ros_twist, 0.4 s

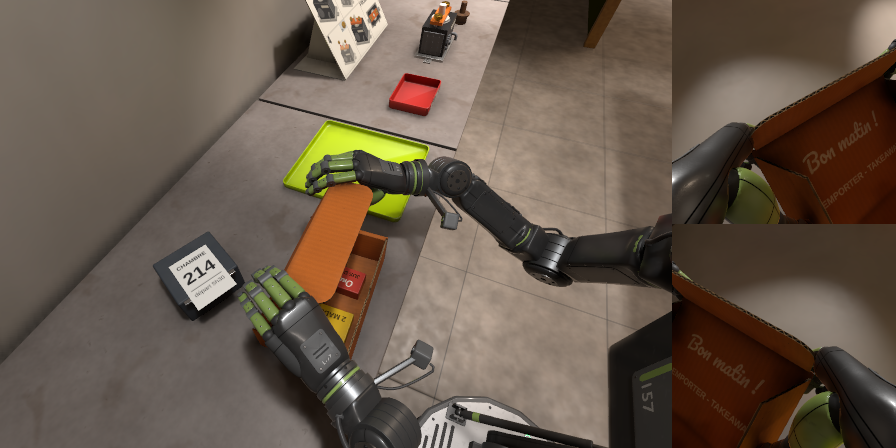R 556 -201 173, 73 46 -51, 43 27 86, 73, tips 17 3 125, 21 91 125, 4 90 126, -13 89 122, -27 91 109. L 542 -6 174, 79 -36 -50, -46 21 -86, 73, tips 17 -2 124, 21 -91 125, 4 -90 125, -12 -90 122, -28 -91 108. Base. Camera 367 166 645, 26 -55 -79, -91 -41 -2

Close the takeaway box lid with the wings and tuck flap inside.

right_twist: {linear: {x: -0.048, y: -0.007, z: -0.037}, angular: {x: 0.00, y: 0.00, z: 0.00}}
right_gripper: {position: 0.066}
right_thumb: {thumb_x: -0.002, thumb_y: 0.004, thumb_z: 0.000}
right_index: {index_x: 0.000, index_y: -0.001, index_z: 0.000}
right_middle: {middle_x: 0.000, middle_y: -0.003, middle_z: 0.000}
right_ring: {ring_x: 0.000, ring_y: 0.000, ring_z: 0.000}
right_little: {little_x: 0.000, little_y: 0.000, little_z: 0.000}
left_twist: {linear: {x: -0.049, y: -0.001, z: -0.038}, angular: {x: 0.00, y: 0.00, z: 0.00}}
left_gripper: {position: 0.064}
left_thumb: {thumb_x: 0.003, thumb_y: -0.005, thumb_z: 0.000}
left_index: {index_x: -0.001, index_y: 0.005, index_z: 0.001}
left_middle: {middle_x: -0.002, middle_y: 0.004, middle_z: 0.000}
left_ring: {ring_x: 0.000, ring_y: 0.000, ring_z: 0.000}
left_little: {little_x: 0.000, little_y: 0.000, little_z: 0.000}
cmd_vel: {linear: {x: 0.000, y: 0.000}, angular: {z: 0.000}}
